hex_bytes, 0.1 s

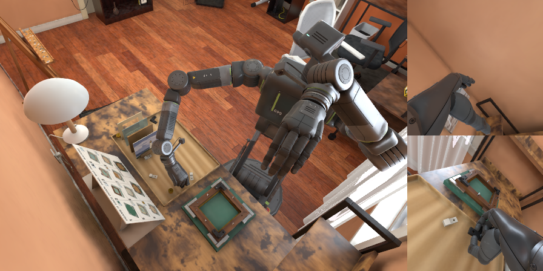R -19 1108 526, 0 100 -1, 72 -1 -70, 4, tips 18 33 106, 18 60 107, 7 44 65, -10 41 58, -22 41 52. L 184 435 267, -33 81 -49, 46 59 67, 96, tips 15 12 123, 21 -106 124, 4 -106 125, -13 -107 122, -28 -104 102. Base. Camera 1145, 7 81 59, 100 -8 0

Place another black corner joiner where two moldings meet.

7CD9137F68007FA864FEA800800800800800800800800800800800800800800800800800800800800800000800800800800800800800800800800800800800800800800800800
